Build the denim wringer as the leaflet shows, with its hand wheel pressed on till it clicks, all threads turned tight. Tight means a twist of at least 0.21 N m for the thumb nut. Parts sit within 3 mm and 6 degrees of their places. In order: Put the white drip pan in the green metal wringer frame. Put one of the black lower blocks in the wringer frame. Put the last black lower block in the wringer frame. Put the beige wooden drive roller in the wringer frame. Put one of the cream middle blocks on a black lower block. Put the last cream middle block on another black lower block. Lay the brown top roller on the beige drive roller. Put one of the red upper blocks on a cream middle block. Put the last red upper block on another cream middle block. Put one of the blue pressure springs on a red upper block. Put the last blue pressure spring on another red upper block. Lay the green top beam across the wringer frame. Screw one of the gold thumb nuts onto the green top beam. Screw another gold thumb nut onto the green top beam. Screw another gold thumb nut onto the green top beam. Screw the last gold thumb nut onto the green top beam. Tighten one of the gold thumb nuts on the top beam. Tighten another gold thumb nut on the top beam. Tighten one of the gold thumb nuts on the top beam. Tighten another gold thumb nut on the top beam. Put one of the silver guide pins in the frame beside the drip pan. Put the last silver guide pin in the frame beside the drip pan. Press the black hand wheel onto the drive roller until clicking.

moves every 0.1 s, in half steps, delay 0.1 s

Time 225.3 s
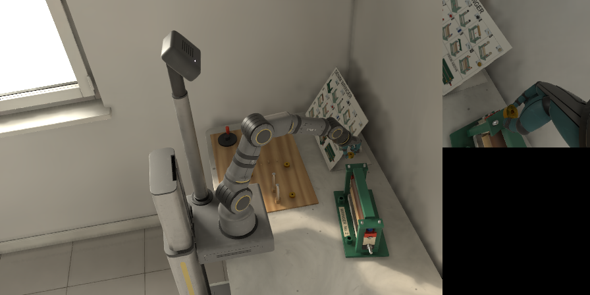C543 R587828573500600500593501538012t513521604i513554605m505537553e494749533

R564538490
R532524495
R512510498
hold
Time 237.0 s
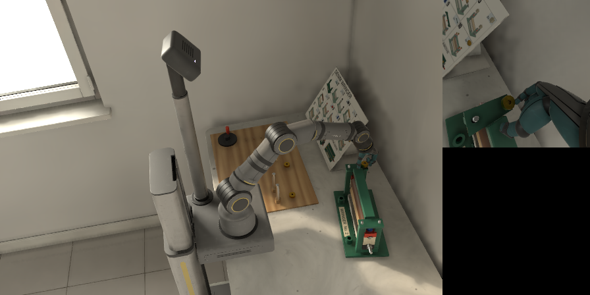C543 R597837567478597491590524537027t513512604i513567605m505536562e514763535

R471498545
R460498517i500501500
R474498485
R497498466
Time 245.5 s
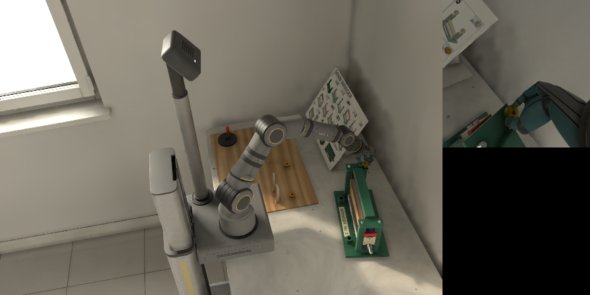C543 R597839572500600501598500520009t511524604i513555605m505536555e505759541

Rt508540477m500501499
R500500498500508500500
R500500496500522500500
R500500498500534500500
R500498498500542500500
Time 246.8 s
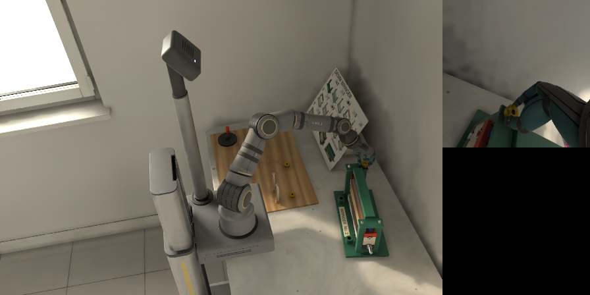C543 R597839571500600500593501464010t512524604i513555605m505537553e500767557

R500498498500548500500
R498498498500548500500
R498498498500538500500
R498498498500524500500
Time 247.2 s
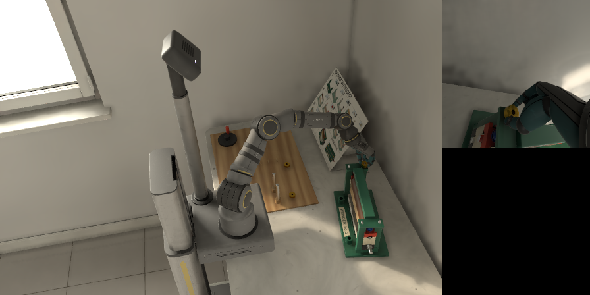C543 R597839571500600500581500441010t512524604i513555605m505537553e502772561

R498498498500512500500
hold
hold
hold
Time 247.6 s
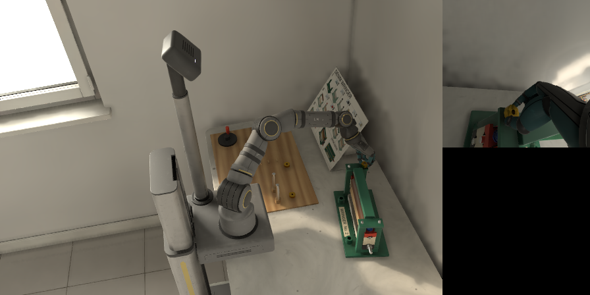C543 R597839571500600500576500435010t512524604i513555605m505537553e503775563

R498498498500516500500
R498498498500530500500
R498498498500544500500
R498498498500548500500
R498498498500550500500
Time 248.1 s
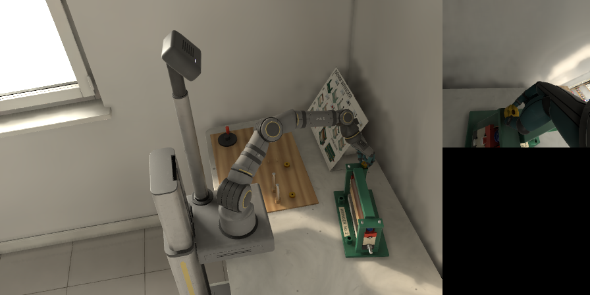C543 R598839571500600500567500426010t511524604i513555605m505537553e505778563

R498498498500548500500
R498498498500536500500
Rt511539478i508461476
hold
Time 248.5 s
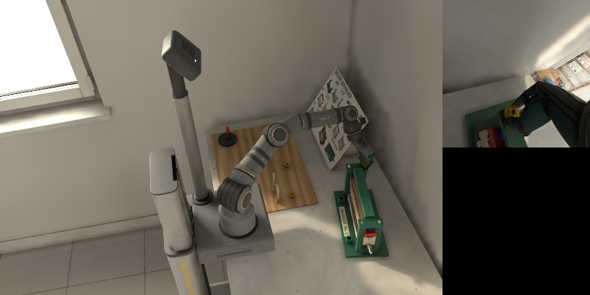C543 R598839572501600500546500411010t510524604i514555605m505537553e511786563

R498498498502502502500
R498498498
hold
R498498498
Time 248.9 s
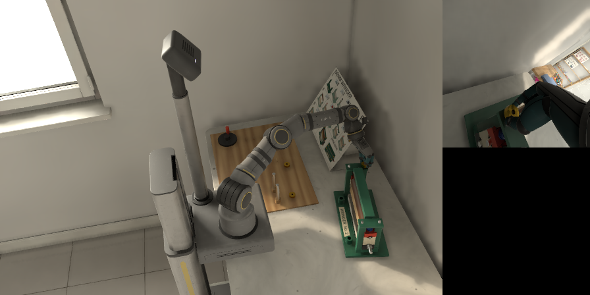C543 R598839571500600500543500410010t511524604i514555605m505537553e512787562

Rt506522492i503478491
R498496498t499500500i500499500
R498492498t500499500i500501500
R498488498t500499500i499501500
R498484496t500498500i499501500
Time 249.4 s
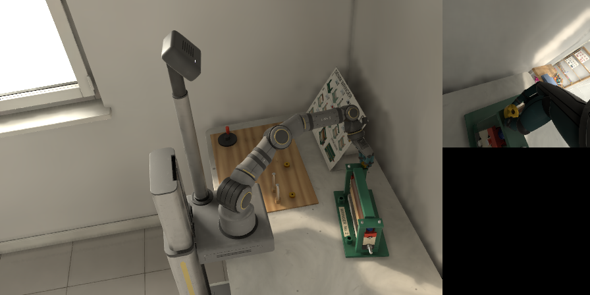C543 R597839571500600500543500410013t511522604i514558606m505537553e512787562

R498482496i500501500
R500484498500480500500t501491500i500508500m500499503
R500490498500442500500t501490500i499511499m500500505e446440513
R500494498500404500500t501492500i499507499m500500505
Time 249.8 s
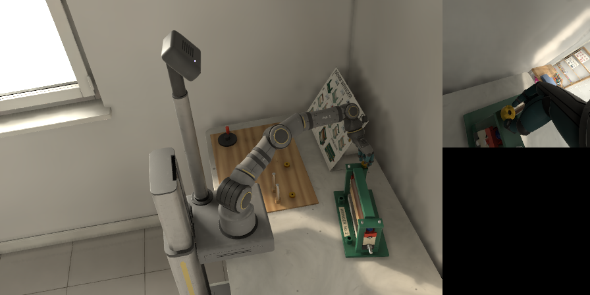C543 R597837571500600500544501410017t511519604i514561606m505537553e511785562

R498498498500382500500t501496500i499501500m500500505
R496500498500374500500t501499500m500500505
R498502498500372500500
R498502498500370500500m500500502
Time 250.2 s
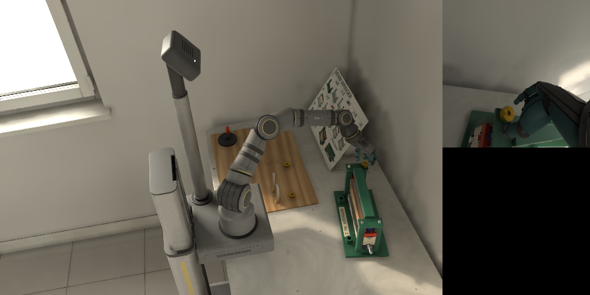C543 R597836571499600500586501448027t512512604i513567605m505537560e501770560

R500500498502370498500
R502494498502392496500
R504490498502430496500
hold
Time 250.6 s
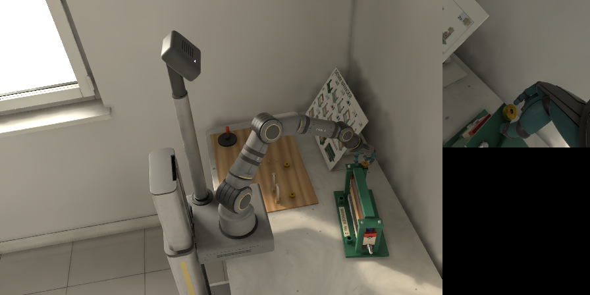C543 R597837571498600500599502516027t512512604i513566606m505537562e503759543

hold
hold
hold
R500504498t500503500i500497500
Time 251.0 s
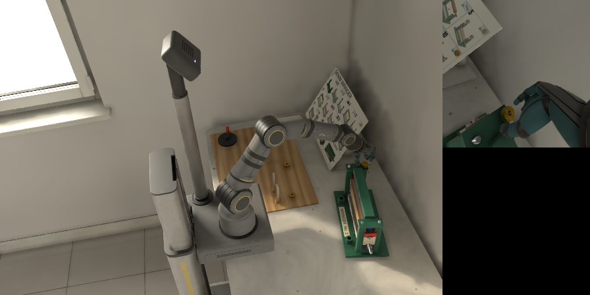C543 R597836571500600500595500530027t512512604i513566606m505537562e505757538

R502510498t500505500i500495500
R502516498t500505500i500494500
R504516498t500504500i500494500
R502512498t500504500i500494500
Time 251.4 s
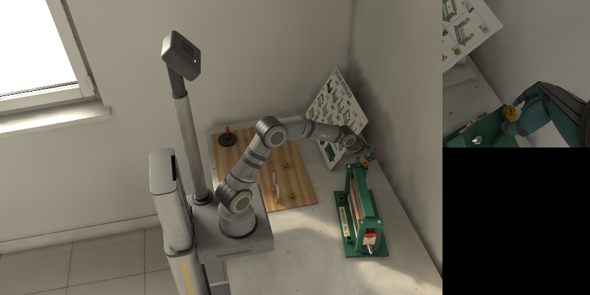C543 R597838571500600500595500530020t513516604i513561606m505537562e506758538

Rt500504500i500494500
Rt500504500i500498499
Rt500504500i500499499
Rt500501500
Rt501514496i502482495m500500499
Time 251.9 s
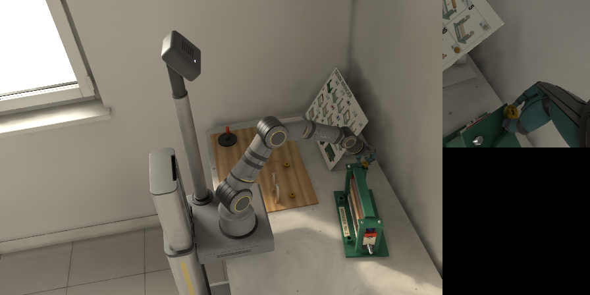C543 R597839571500600500595500530015t513520605i512559605m505537562e506758538

Rt503530488i506467486m500500497
Rt505540479i509458475
Ri509460476m500500497
R498498502500502500500m500500497
R498498504500510500500t508537480
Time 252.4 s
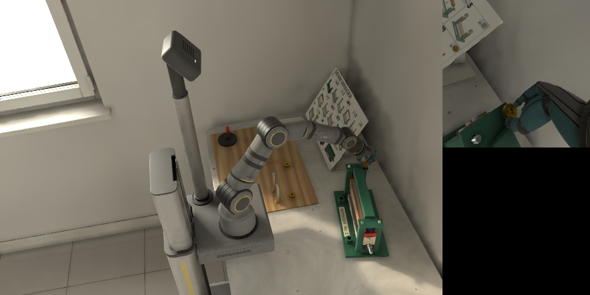C543 R598839570500600500596500529009t511524603i513554605m506537559e506758538

R498498506500520500500i509461476m500500497
R498498506500520500500
hold
Rm500500498
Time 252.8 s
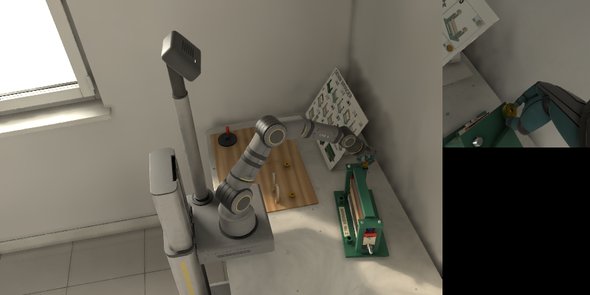C543 R598839570500600500598500522008t509525603i513554605m506537556e505759541

hold
hold
R500500500t511537479m500501499
hold
